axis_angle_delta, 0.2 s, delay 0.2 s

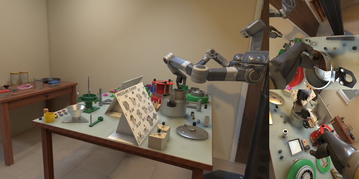R 369 -340 292, 0 0 -100, 79 61 0, 6, tips 15 32 125, 16 61 125, 6 44 74, -10 40 66, -22 39 59. L 490 52 231, 3 0 -100, 77 64 2, 7, tips 15 -34 124, 24 -55 125, 7 -57 125, -10 -43 56, -22 -41 51. Base. Camera 369 1457 493, 32 -92 -21, -94 -33 4

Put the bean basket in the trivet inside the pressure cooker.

right position: 0.0 0.0 0.0; gripper: 0.6; thumb: 0.0 0.0 0.0; index: 0.0 0.1 0.0; middle: 0.0 0.0 0.0; ring: 0.0 0.0 0.0; little: 0.1 0.0 -0.1
left position: 0.0 0.0 -6.3; rotation: -0.88 0.40 -0.24 0.1; gripper: 0.0; thumb: 0.0 -1.3 -0.4; index: -0.1 0.4 -0.2; middle: -0.1 0.9 -0.5; ring: 0.0 0.0 0.0; little: 0.0 0.0 0.0
